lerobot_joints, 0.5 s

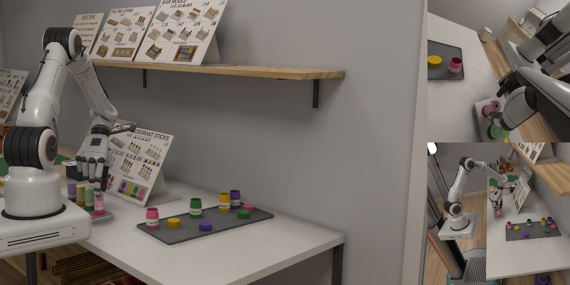R joints -46 33 100 -36 104 143, 373 276 113, -3 -3 -100, -63 -78 4, 29, tips 21 31 177, 22 101 178, 9 62 94, -14 58 83, -31 58 75. Torso joints 517. Base. Camera -337 -1416 626, 57 80 -19, 82 -58 1
{"j1.pos": -45.9, "j2.pos": 33.4, "j3.pos": 99.5, "j4.pos": -35.7, "j5.pos": 104.0, "j6.pos": 143.3, "grip.pos": 21, "thumb_x.pos": 21.2, "thumb_y.pos": 31.1, "thumb_z.pos": 176.6, "index_x.pos": 21.7, "index_y.pos": 101.1, "index_z.pos": 178.4, "middle_x.pos": 9.5, "middle_y.pos": 61.8, "middle_z.pos": 94.3, "ring_x.pos": -14.1, "ring_y.pos": 58.2, "ring_z.pos": 83.0, "little_x.pos": -31.4, "little_y.pos": 57.6, "little_z.pos": 75.1, "t1.pos": 516.8, "forward.pos": 0.0, "left.pos": 0.0, "turn_left.pos": 0.0}

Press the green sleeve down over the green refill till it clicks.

{"j1.pos": -36.1, "j2.pos": 36.8, "j3.pos": 92.1, "j4.pos": -44.5, "j5.pos": 108.1, "j6.pos": 133.0, "grip.pos": 22, "thumb_x.pos": 21.3, "thumb_y.pos": 31.0, "thumb_z.pos": 176.6, "index_x.pos": 21.8, "index_y.pos": 102.4, "index_z.pos": 178.4, "middle_x.pos": 8.9, "middle_y.pos": 61.8, "middle_z.pos": 105.1, "ring_x.pos": -14.1, "ring_y.pos": 57.4, "ring_z.pos": 90.8, "little_x.pos": -30.4, "little_y.pos": 55.6, "little_z.pos": 83.1, "t1.pos": 516.8, "forward.pos": -0.1, "left.pos": 0.0, "turn_left.pos": 0.0}
